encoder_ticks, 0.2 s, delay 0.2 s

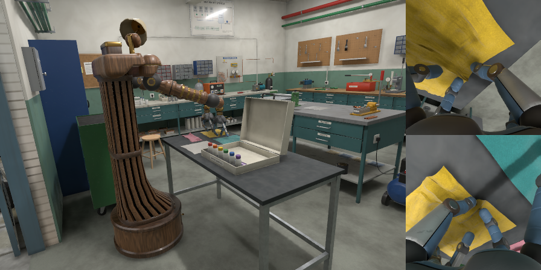R joints 23 69 -94 76 71 -81 -118, 748 -53 19, -1 0 -100, -99 11 1, 17, tips 0 -6 179, 144 0 160, 0 30 179, -146 0 158. L joints 33 75 -103 83 76 -75 43, 739 151 19, 0 0 -100, -98 18 0, 31, tips 0 5 179, 146 0 157, 0 -45 178, -146 0 158. Torso joints 363. Base. Camera -444 -1877 590, 47 85 -26, 87 -49 -5
2308,2837,978,2911,2854,1122,700,17,0,-6,179,144,0,160,0,30,179,-146,0,158,2429,2902,877,2992,2912,1191,2533,31,0,5,179,146,0,157,0,-45,178,-146,0,158,363,0,0,2048

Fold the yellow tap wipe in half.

2309,2836,975,2912,2850,1125,702,0,0,16,165,137,0,166,0,0,163,-137,0,164,2429,2902,877,2993,2912,1190,2533,0,0,-14,167,138,0,163,0,-18,168,-139,0,164,363,0,0,2048
